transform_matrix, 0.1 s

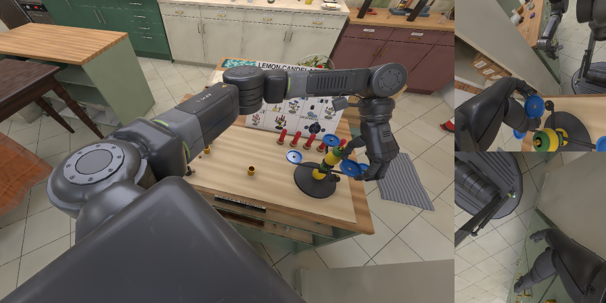R 38 -297 734, -86 -17 -48, 50 -9 -86, 96, tips 15 -12 123, 24 105 124, 6 106 125, -10 40 66, -21 39 60. L 469 -32 1048, 0 0 -100, 50 87 0, 49, tips 15 -14 124, 24 -77 125, 6 -77 125, -10 -43 56, -22 -42 51. Base. Head 44 53. Camera 45 50 1453, 43 42 -80, 69 -72 0
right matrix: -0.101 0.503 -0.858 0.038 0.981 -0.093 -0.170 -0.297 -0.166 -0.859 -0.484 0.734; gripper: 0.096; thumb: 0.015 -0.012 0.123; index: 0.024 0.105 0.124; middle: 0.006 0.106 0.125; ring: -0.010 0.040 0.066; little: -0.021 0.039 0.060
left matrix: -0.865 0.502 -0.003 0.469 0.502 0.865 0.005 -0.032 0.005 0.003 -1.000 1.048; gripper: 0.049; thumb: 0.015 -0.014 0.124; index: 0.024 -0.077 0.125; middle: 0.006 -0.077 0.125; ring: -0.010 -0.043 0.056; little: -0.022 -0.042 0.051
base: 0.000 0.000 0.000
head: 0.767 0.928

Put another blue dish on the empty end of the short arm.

right matrix: -0.101 0.504 -0.858 0.039 0.981 -0.095 -0.171 -0.296 -0.168 -0.859 -0.484 0.734; index: 0.023 0.106 0.124; little: -0.022 0.039 0.061
left matrix: -0.865 0.501 0.001 0.469 0.501 0.865 0.001 -0.033 -0.001 0.002 -1.000 1.046; gripper: 0.034; thumb: 0.016 -0.034 0.121; index: 0.023 -0.067 0.124; middle: 0.006 -0.067 0.123; ring: -0.010 -0.043 0.055
